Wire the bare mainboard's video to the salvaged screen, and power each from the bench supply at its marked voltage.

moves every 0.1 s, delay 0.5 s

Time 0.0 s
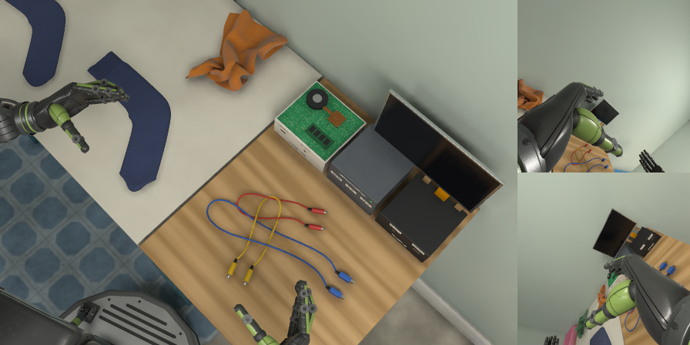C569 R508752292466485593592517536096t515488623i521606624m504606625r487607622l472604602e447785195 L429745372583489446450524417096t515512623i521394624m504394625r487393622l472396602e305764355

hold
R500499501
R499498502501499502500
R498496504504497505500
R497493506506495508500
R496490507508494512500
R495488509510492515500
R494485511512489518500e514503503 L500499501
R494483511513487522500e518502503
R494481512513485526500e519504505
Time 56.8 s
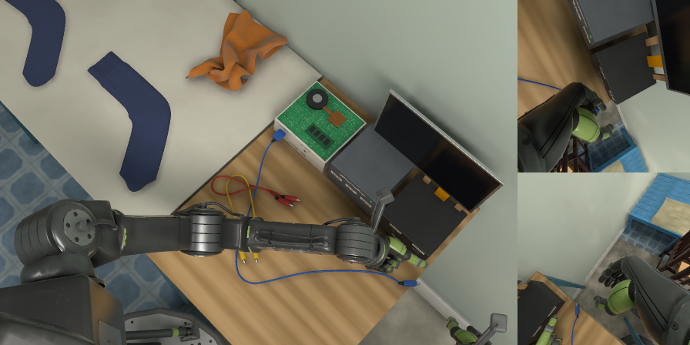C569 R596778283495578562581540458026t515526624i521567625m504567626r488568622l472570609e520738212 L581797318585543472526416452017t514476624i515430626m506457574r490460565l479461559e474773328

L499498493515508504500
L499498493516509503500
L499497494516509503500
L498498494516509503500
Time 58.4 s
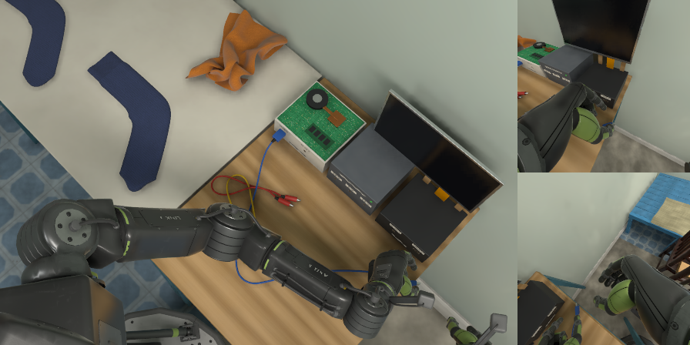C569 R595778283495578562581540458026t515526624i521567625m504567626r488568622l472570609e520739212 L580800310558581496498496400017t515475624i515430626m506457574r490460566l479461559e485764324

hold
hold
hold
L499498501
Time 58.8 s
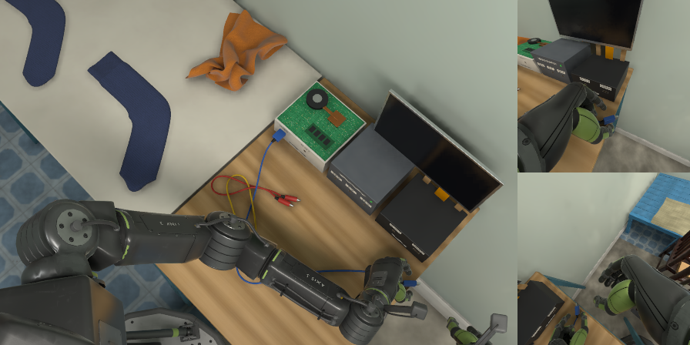C569 R596778283495578562581540458026t515526624i521567625m504567626r488568622l472570609e520739212 L580810309557582497496499400017t514475624i515430626m506457574r490460566l479461559e484766321

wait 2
L500506502
L501514504500499500500
L501516503
L500512502
L499510502
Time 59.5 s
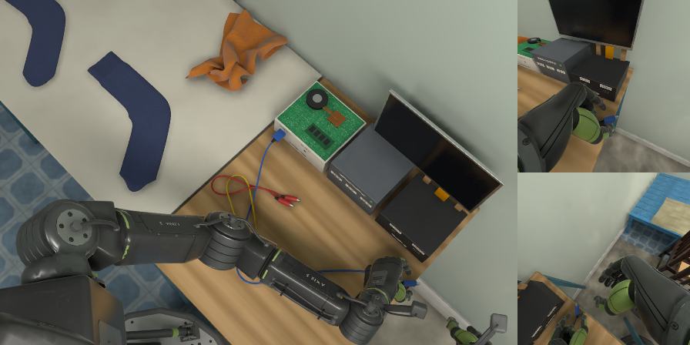C569 R596778283495578562581540458026t515526624i521567625m504567626r488568622l472570609e520739212 L580811310557582497496499400017t514475624i515430626m506457574r490460566l479461559e484766321

L498509502
hold
hold
L499501500i500500499
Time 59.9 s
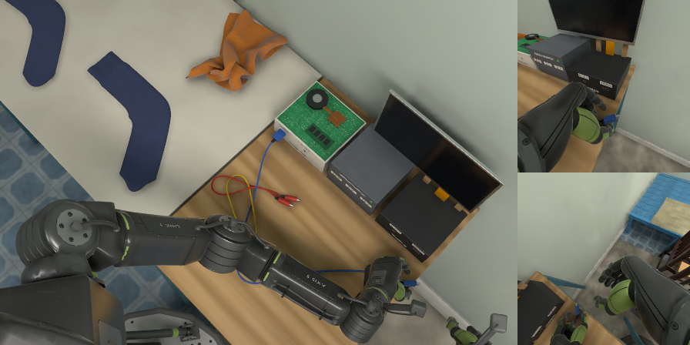C569 R596778283495578562581540458026t515526624i521567625m504567626r488568622l472570609e520739212 L581816311557582498497499400017t514475624i515430626m506457574r490460566l479461559e484767319

hold
L499500500500500500500i499501499
Lt500496500i499503500
Li499502500
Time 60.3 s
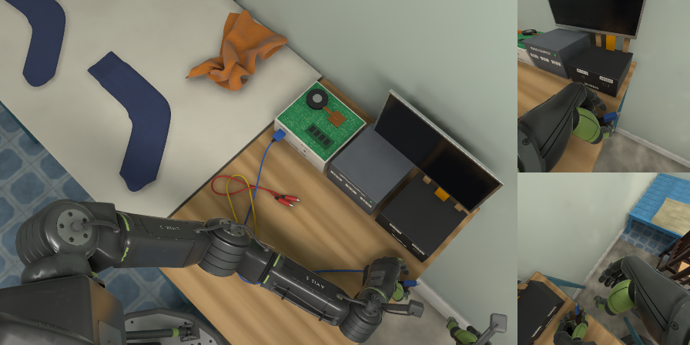C569 R595778283495578562581540458026t515526624i521567625m504567626r488568622l472570609e520739212 L581819311558582498497499400017t514475624i515430626m506457574r490460566l479461559e484767318

Li500503500
L498500499t500497500i500503500
Lt500497500
Lt500497500i500504500
Lt500502500i500505500
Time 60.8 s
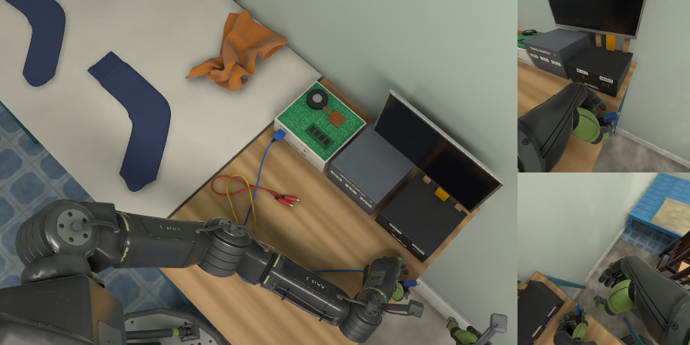C569 R596778283495578562581540458026t515526624i521567625m504567626r488568622l472570609e520739212 L581819312558582498497500400016t515475624i515430625m506457574r490460566l479461559e484767318

Li500505500
Li500506500
Li500507499
Li500508499
Li500507499
hold
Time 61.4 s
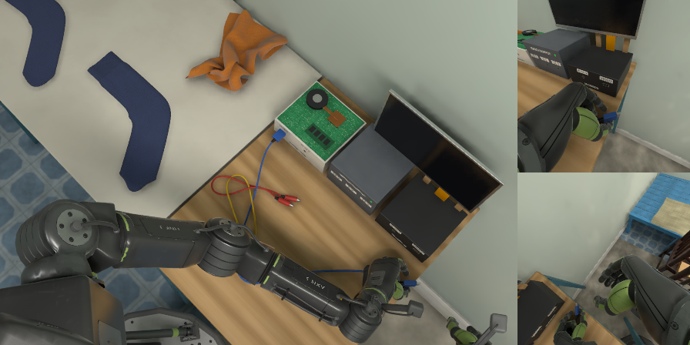C569 R595778283495578562581540458026t515526624i521567625m504567626r488568622l472570609e520739212 L581819312558582498497500400011t515471624i515434626m506457574r490460566l479461559e484767318

Li500505500
Li500504500
Li500505500
Lt501496500i501503499
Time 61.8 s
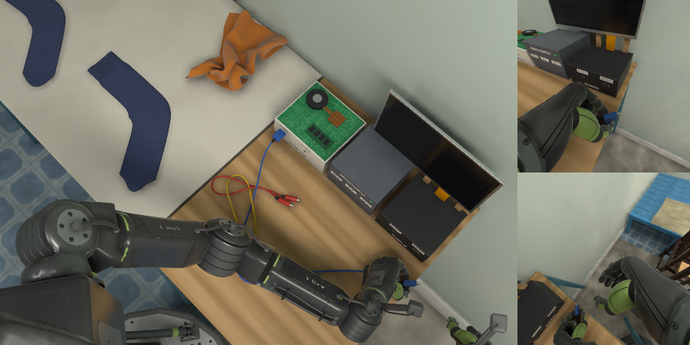C569 R595778283495578562581540458026t515526624i521567625m504567626r488568622l472570609e520739212 L581819312558582498497500400009t515473624i516441625m506457574r490460566l479461559e484767318

Lt501490498i501508497m500500498r500500498l500499499
Lt501486497i502512495m500500497r500500497l501500497
Lt500490498i501505498m500500497l501499497
L499498500t500491498i500502499m500500497r500500497
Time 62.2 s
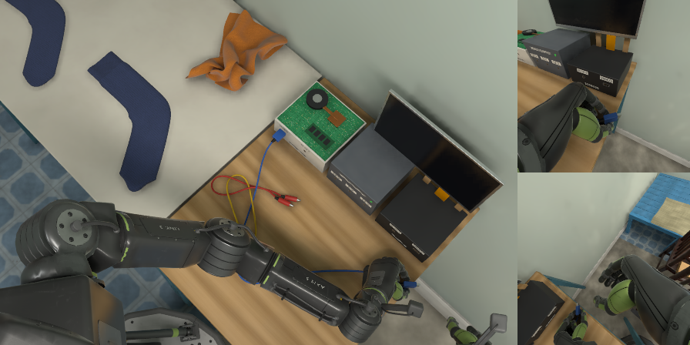C569 R595778283495578562581540458026t515526624i521567625m504567626r488568622l472570609e520739212 L581819311558582498497500400006t515473624i516446626m506457574r490460566l479461559e484767318

L499496500t501491498m500500497r500500497l500500498
L499493500m500500497l500500498
L499490500m500500497r500499498
L499489500
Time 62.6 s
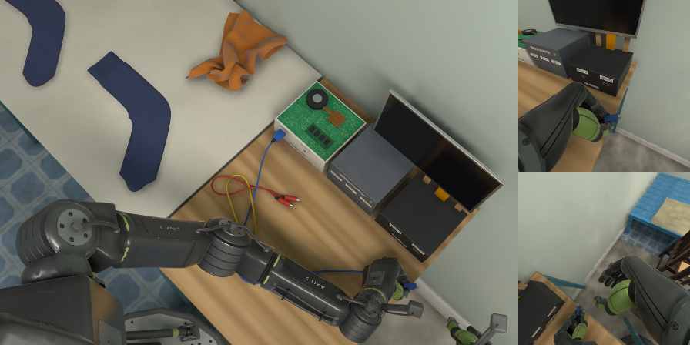C569 R596778283495578562581540458026t515526624i521567625m504567626r488568622l472570609e520739212 L581820311558582498497500400003t515471624i517451625m506457572r490460564l479461557e484767318

L499488500m500499499r499499499l500499499e504495504
L499488501
L499491500
hold
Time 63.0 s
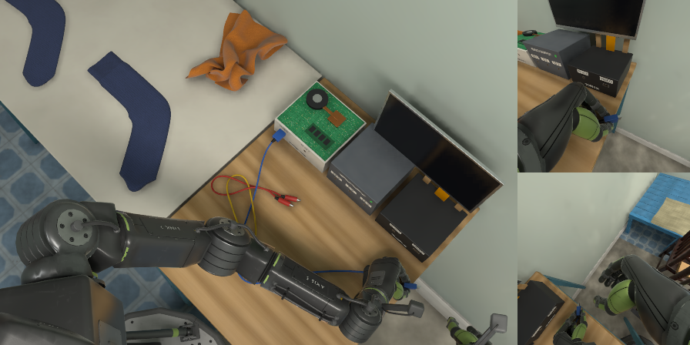C569 R596778283495578562581540458026t515526624i521567625m504567626r488568622l472570609e520739212 L581818311557582498497500400003t515472625i517450625m506456568r491460560l479460555e484767319

hold
L499499500
L499497500t502489497i501504498r500499499
L499488500499499500500t502487497i501505498m500500498r500499498l500499499
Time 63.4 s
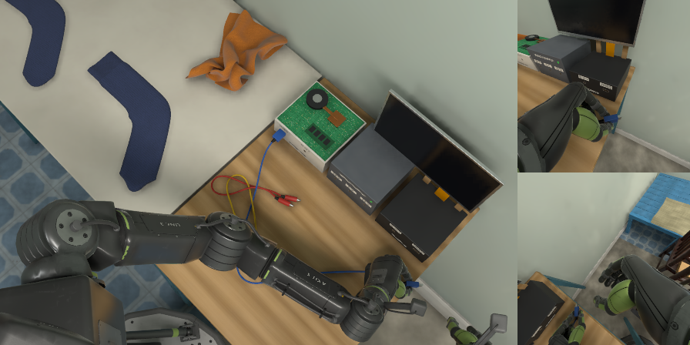C569 R596778283495578562581540458026t515526624i521567625m504567626r488568622l472570609e520739212 L581814311558582498497500400003t515472625i517450625m506456566r490459559l478459554e484766321

L498480501496498500500l500499498
L497482501491495499500t502487497i501506498m500500497r500499498
L496488502487493499500
L496492502484492499500r500499499l500500499
L496493502484491499500
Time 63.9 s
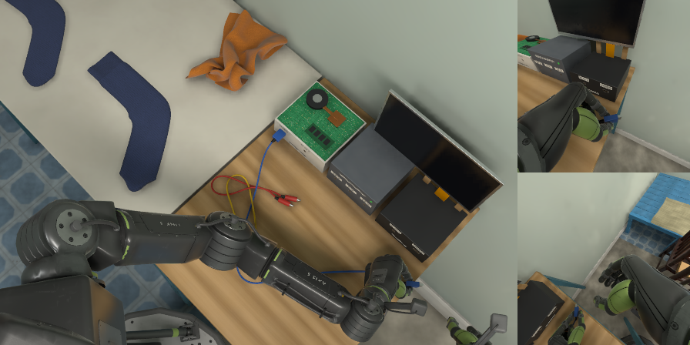C569 R596778283495578562581540458026t515526624i521567625m504567626r488568622l472570609e520739212 L581813311557582498497499400003t515471624i517450625m506456566r490458559l478459553e484766321

L496494502484491499500
L496494502484492499500
L495495502484492498500
L495495502484492498500e496502505
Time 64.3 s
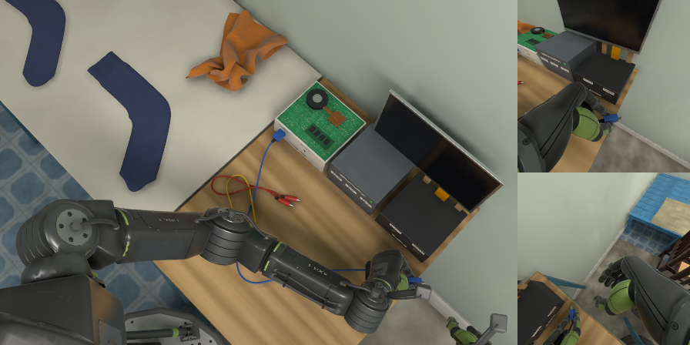C569 R595778283495578562581540458026t515526624i521567625m504567626r488568622l472570609e520739212 L580807312559580491505485401003t515471624i517450625m506455563r490457557l478458552e484766323

L495496502484491497500e496503505
L496496502484491496500
L495498501484492496500t502487497i501508497m500499500r500500499
L495498501485492496500t502488497i501507497
